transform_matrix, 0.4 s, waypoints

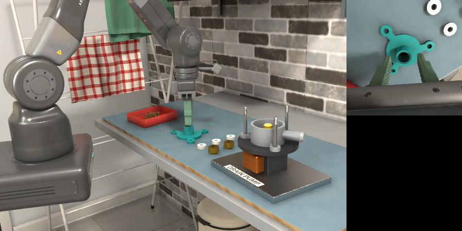R 452 106 69, 0 0 -100, -23 -97 0, 44. Camera 257 -953 408, 13 95 -29, 99 -16 -6
matrix: 0.972 -0.235 -0.002 0.452 -0.235 -0.972 -0.001 0.106 -0.002 0.002 -1.000 0.069; gripper: 0.044

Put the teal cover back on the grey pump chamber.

matrix: 0.972 -0.235 -0.003 0.451 -0.235 -0.972 0.000 0.107 -0.003 0.001 -1.000 0.037
